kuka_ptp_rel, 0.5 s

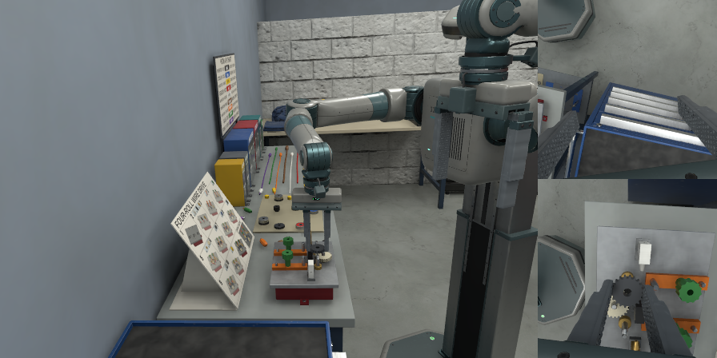R joints 91 5 -98 85 -89 82 17, 597 77 144, 0 -1 -100, 89 -45 0, 38. L joints -16 128 22 96 126 -87 18, 510 492 448, 0 0 -100, 0 100 0, 128. Torso joints 817. Base. Camera 993 969 684, -27 -91 -33, -95 30 -5

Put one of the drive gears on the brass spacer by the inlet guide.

R: PTP_REL {A1 -0.14, A2 -0.14, A3 -0.05, A4 -0.23, A5 -0.10, A6 -0.05, A7 -0.07}
R: GRIP(28.0)
L: PTP_REL {A1 -0.04, A2 -0.04, A3 -0.02, A4 -0.09, A5 -0.02, A6 -0.01, A7 -0.09}
